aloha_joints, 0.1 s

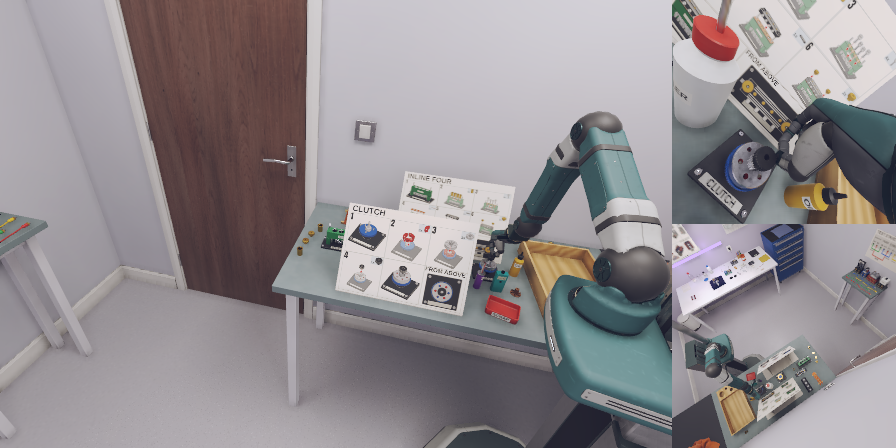R joints 73 51 116 -24 0, 227 -485 64, 0 1 -100, 29 -96 -1, 0, tips 18 43 106, 19 51 108, 6 45 63. Torso joints 766. Base. Camera 418 716 859, 29 -78 -55, -92 -38 6
[1.268, 0.897, 2.032, -0.427, 0.009, 0.00, 0.018, 0.043, 0.106, 0.019, 0.051, 0.108, 0.006, 0.045, 0.063, 0.766, 0.000, 0.000, 0.000]

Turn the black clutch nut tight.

[1.249, 0.883, 2.084, -0.473, 0.003, 0.00, 0.019, 0.053, 0.100, 0.022, 0.041, 0.100, 0.006, 0.045, 0.063, 0.766, 0.000, 0.000, -0.002]
